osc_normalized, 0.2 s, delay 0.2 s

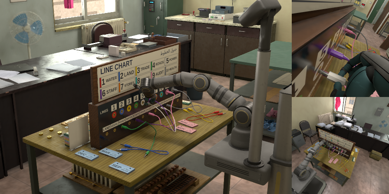R 673 -25 156, 41 -5 -91, -10 -99 0, 3, tips 13 27 90, 16 47 92, 6 38 53. Base. Camera -658 1678 942, 59 -74 -32, -79 -62 -1

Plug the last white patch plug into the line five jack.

[0.052, 0.004, 0.001, -0.002, -0.019, 0.022, 1.00, 0.000, 0.000, 0.000, 0.000, 0.000, 0.000, 0.000, 0.000, 0.000, -0.002, 0.000, 0.000]
